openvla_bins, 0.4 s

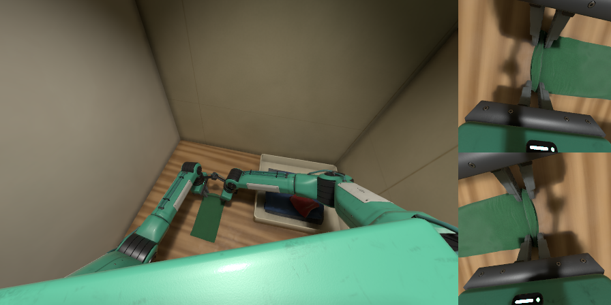R -31 237 913, -28 59 76, 26 -71 65, 14. L -124 221 927, 23 68 69, -25 73 -64, 14. Base. Head -9 52. Camera 880, 0 -62 -79

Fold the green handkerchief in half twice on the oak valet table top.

128 129 127 128 126 127 22 128 129 128 128 128 128 24 128 128 128 128 128
